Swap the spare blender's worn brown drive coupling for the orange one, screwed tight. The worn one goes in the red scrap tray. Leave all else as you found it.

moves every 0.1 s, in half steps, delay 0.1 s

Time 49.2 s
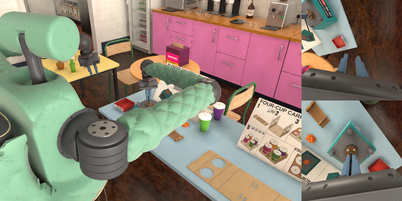C530 R494688585501600500401501484004e556616475 L414643584509595528401513489024e284596556

R502488496502566500500
R504492496502594500500
R506494496500608502500
R506496496500612502500
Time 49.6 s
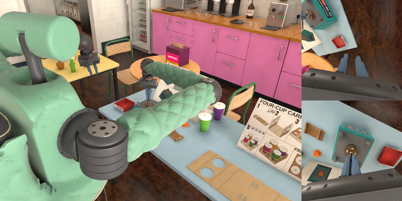C530 R494686584501600500406500534004e556616474 L414643584509595529401513489024e284596556

R504498494500614500500
R503498492500614500500
R503498492502616500500
R503498492502616500500
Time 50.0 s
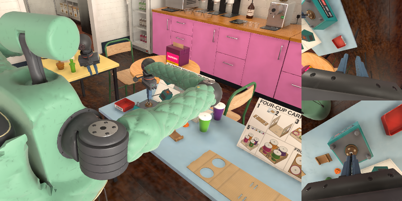C530 R495686584500600500461500592004e557617473 L414643584509595528401513489024e284596556

R501496492500616500500e489524507
R499496492500616500500
R497496492500616500500
R497496492500614500500
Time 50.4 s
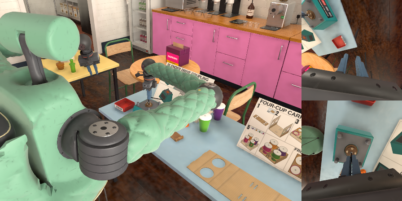C530 R495686583500600500543500590004e558621472 L414643584509595528401513489024e284596556

R496498494500614500500
R496498496500614500500
R494496496502614500500
R494496496502614498500
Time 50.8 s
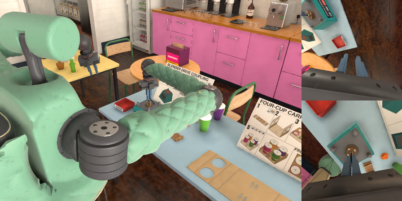C530 R494686582500600500596500529004e558623472 L414643584509595529401513489024e284596556

R496496496500614498500
R494496498500616500500
R494498500500614500500
R496498500500612500500
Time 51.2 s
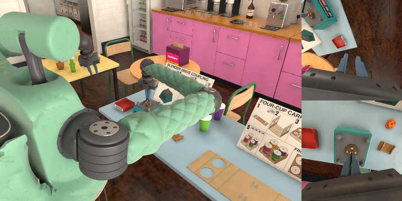C530 R493686582500600500586500449004e557626472 L414643584509595529401513489024e284596556

R498496502500616500500
R500496502502616500500
R498498502502616500500
R500498500500612500500
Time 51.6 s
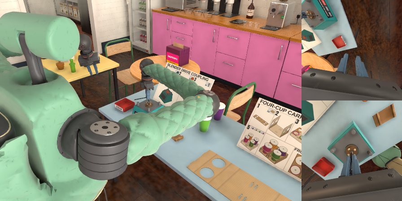C530 R493686583500600500521500402004e556629472 L414643584509595528401513489024e284596556

R500496502500598500500
R500496500500572500500
R500496498500544500500
hold
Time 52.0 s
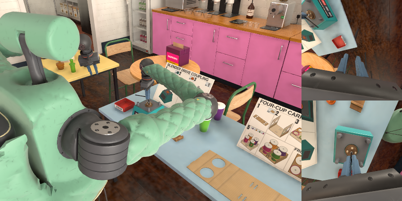C530 R493686584500600500458500409004e554633473 L414643584509595528401513489024e284596556

hold
R500500498
R500504498
R498506498
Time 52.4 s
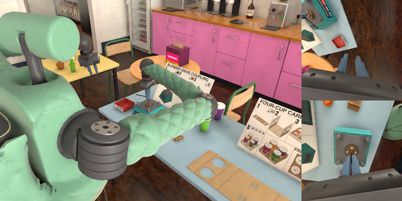C530 R493687584500600500455500410004e554633473 L414643584509595529401513489024e284596556

R498508498502496500500
R498504496502472500500
R500502494500444500500
R500500494500416500500
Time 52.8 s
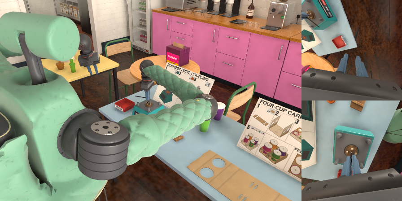C530 R493688584500600500468500405004e554634472 L414643584509595529401513489024e284596556

R501500492500396500500
R501500492500386500500
R503500492500384500500
R504500494500386500500
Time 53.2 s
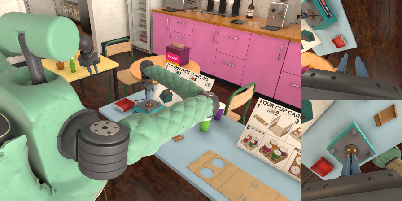C530 R493688583500600500541500409004e555630472 L414643584509595529401513489024e284596556

R504500494500386500500
R504500494500384500500
R506500496500384500500
R506500496500384500500
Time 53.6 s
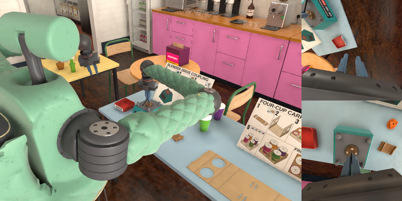C530 R493688582500600500595500468004e557626472 L414643584509595529401513489024e284596556

R506500498502384500500
R506500500502384500500
R506500500500386500500
R504500502500386500500
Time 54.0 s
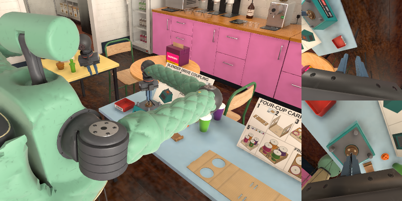C530 R495688582500600500587500549004e557623472 L414643584509595529401513489024e284596556

R504500502502386500500
R502500502502384500500
R502500504500386500500
R500500504500384500500
